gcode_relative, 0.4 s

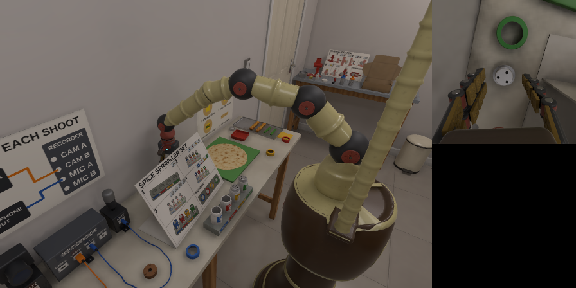R 761 169 908, 0 0 -100, -94 -33 0, 62. Base. Camera 50 836 1695, 46 -70 -55, -83 -56 1

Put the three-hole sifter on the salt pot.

G91 G1 X0.7 Y0.5 Z-14.2 A0.4 B-0.2 C-7.9 S13.5
